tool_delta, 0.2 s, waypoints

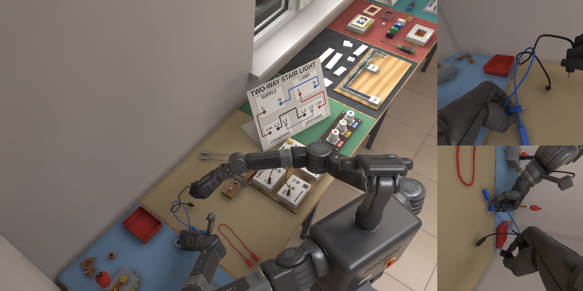R -143 1269 801, -76 57 32, -39 0 -92, 0, tips 15 37 124, 16 58 125, 7 45 63, -10 43 56, -22 42 51. L -146 1366 664, 5 83 56, 100 0 -9, 1, tips 17 -35 123, 16 -59 124, 7 -44 65, -10 -41 59, -21 -40 53. Base. Camera 1379, -2 78 63, 100 3 0

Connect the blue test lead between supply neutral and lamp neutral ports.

R500500500t502517494i503484494m500500500r500500500l501499501 L500500502501493499502t499501500i500498500m500500503r500499502l500500502
